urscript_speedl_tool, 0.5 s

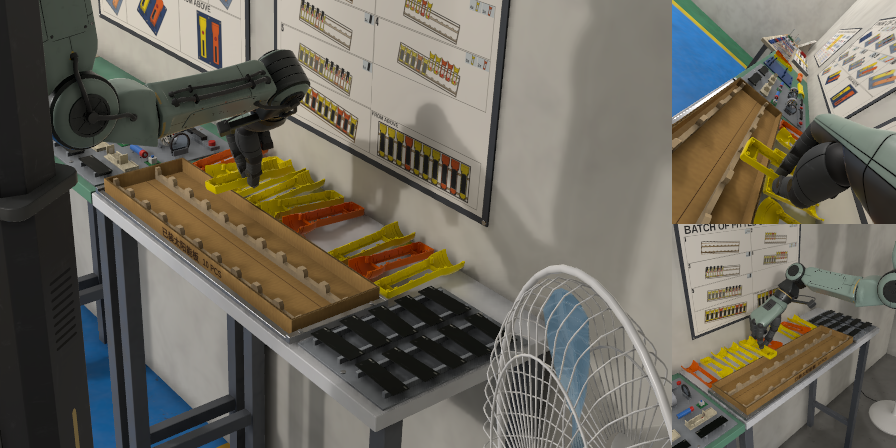R -124 795 1704, 9 99 14, -49 -8 87, 0, tips 20 48 148, 22 65 150, 8 54 76, -13 50 68. Base. Camera 870, 1 46 89, 100 -2 0

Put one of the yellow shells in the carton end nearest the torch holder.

speedl(in_tool([0.147, 0.209, 0.000, 0.01, 0.05, -0.01]), a=5)
rq_move(255)
set_thumb([0.000, 0.000, 0.000])
set_index([0.000, 0.000, 0.000])
set_middle([0.000, 0.000, 0.000])
set_ring([-0.001, 0.002, -0.001])
set_base([0.000, 0.000, 0.000])
